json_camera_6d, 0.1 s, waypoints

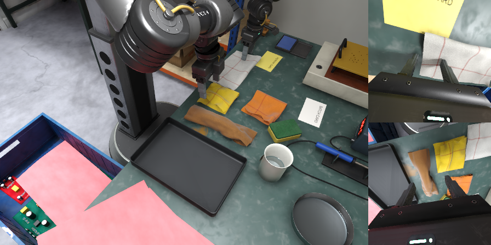R 82 -117 826, 12 59 80, 54 -72 45, 75. L 281 -305 1150, -4 65 76, -57 61 -55, 57. Base. Camera 741, 0 -61 -79
{"right": {"position": [0.082, -0.117, 0.826], "rotation": [-0.836, -0.373, 0.402, 0.535, -0.715, 0.450], "gripper": 0.075}, "left": {"position": [0.281, -0.305, 1.150], "rotation": [0.818, 0.456, -0.351, -0.574, 0.606, -0.551], "gripper": 0.057}, "base": [0.000, 0.000, 0.000]}

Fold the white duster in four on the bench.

{"right": {"position": [0.082, -0.117, 0.827], "rotation": [-0.841, -0.372, 0.393, 0.528, -0.719, 0.452], "gripper": 0.075}, "left": {"position": [0.280, -0.302, 1.154], "rotation": [0.818, 0.457, -0.348, -0.574, 0.611, -0.545], "gripper": 0.057}, "base": [0.000, 0.000, 0.001]}
